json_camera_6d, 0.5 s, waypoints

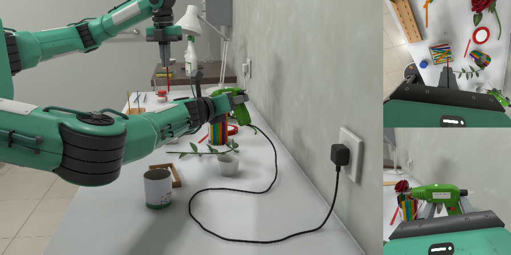R 126 -76 1068, 69 -22 69, 66 -18 -73, 55. L -86 -215 1258, 4 95 31, 93 8 -37, 1. Base. Camera 438, -4 -95 -30
{"right": {"position": [0.126, -0.076, 1.068], "rotation": [-0.281, -0.960, -0.017, 0.663, -0.181, -0.727], "gripper": 0.055}, "left": {"position": [-0.086, -0.215, 1.258], "rotation": [0.373, -0.304, 0.877, 0.927, 0.078, -0.367], "gripper": 0.001}, "base": [0.000, 0.000, 0.000]}

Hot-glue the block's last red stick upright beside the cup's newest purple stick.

{"right": {"position": [0.126, -0.076, 1.068], "rotation": [-0.282, -0.959, -0.020, 0.662, -0.180, -0.727], "gripper": 0.055}, "left": {"position": [-0.014, -0.190, 1.154], "rotation": [0.491, -0.287, 0.823, 0.870, 0.110, -0.481], "gripper": 0.000}, "base": [0.000, 0.000, 0.000]}
